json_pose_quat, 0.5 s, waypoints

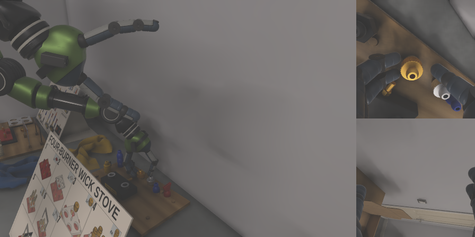R 651 -272 471, 97 -8 -24, 24 -2 97, 126, tips 0 -75 146, 12 74 147, -12 74 147. L 658 114 36, 8 -3 -100, 92 -39 8, 38, tips 0 28 145, 12 -27 147, -12 -27 147. Base. Camera 632 -698 562, 17 91 -37, 98 -19 0
{"right": {"position": [0.651, -0.272, 0.471], "rotation": [0.456, 0.579, 0.533, 0.416], "gripper": 0.126, "thumb": [0.000, -0.075, 0.146], "index": [0.012, 0.074, 0.147], "middle": [-0.012, 0.074, 0.147]}, "left": {"position": [0.658, 0.114, 0.036], "rotation": [0.035, 0.834, 0.551, 0.022], "gripper": 0.038, "thumb": [0.000, 0.028, 0.145], "index": [0.012, -0.027, 0.147], "middle": [-0.012, -0.027, 0.147]}, "base": [0.000, 0.000, 0.000]}

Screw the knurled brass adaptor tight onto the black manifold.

{"left": {"position": [0.655, 0.114, 0.036], "rotation": [0.038, 0.833, 0.551, 0.026], "gripper": 0.020, "thumb": [0.000, 0.019, 0.145], "index": [0.012, -0.017, 0.147], "middle": [-0.012, -0.017, 0.147]}}
